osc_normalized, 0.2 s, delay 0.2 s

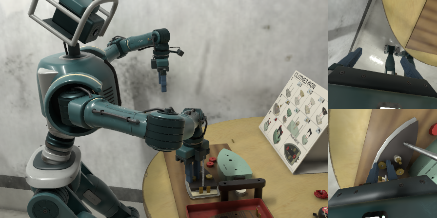R 387 -174 829, 0 0 -100, 81 59 0, 23. L 341 297 1009, 0 1 -100, 0 -100 -1, 110. Base. Camera 203 -1235 1467, 9 93 -35, 99 -10 -4

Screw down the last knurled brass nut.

[0.000, 0.000, 0.000, 0.000, -0.001, -0.499, 0.33, 0.000, 0.000, 0.000, 0.000, 0.000, 0.000, -1.00, 0.000, 0.000, 0.000]
